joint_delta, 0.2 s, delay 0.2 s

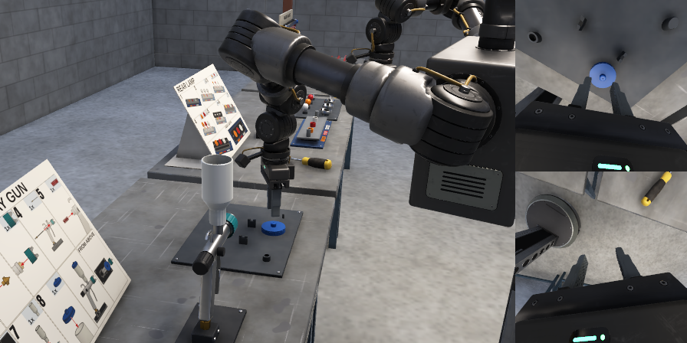R joints 136 61 -121 132 -84 23 110, 379 -391 246, 0 0 -100, 73 -68 0, 52. L joints 106 -3 -125 97 -53 12 -132, 484 23 64, 0 0 -100, 64 -77 0, 36. Torso joints 738. Base. Camera -68 1100 624, 45 -82 -36, -87 -49 2

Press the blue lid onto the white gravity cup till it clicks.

R500500500500500500499500 L492494497490502495498500 B500500500
